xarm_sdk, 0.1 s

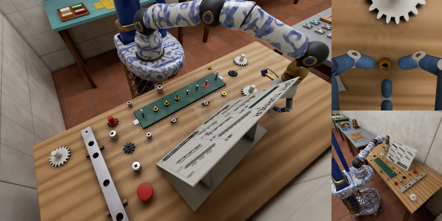R 642 265 864, -1 0 -100, 50 87 -1, 39, tips 0 -28 133, 23 13 132, -24 14 133. Base. Camera 771 -299 1423, -51 26 -82, 52 86 -5
arm.set_servo_cartesian([642.2, 264.8, 864.5, -179.7, -0.4, 150.3])
arm.set_gripper_position(233)
arm.move_thumb(0.0, -27.9, 132.9)
arm.move_index(23.5, 13.4, 132.3)
arm.move_middle(-23.8, 13.7, 132.6)
base.move(0.0, 0.0, 0.0)

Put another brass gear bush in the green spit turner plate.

arm.set_servo_cartesian([643.6, 263.8, 858.4, -180.1, -0.1, 150.3])
arm.set_gripper_position(231)
arm.move_thumb(0.0, -27.8, 133.0)
arm.move_index(23.6, 13.6, 132.3)
arm.move_middle(-23.7, 13.3, 132.5)
base.move(0.0, -0.2, 0.0)
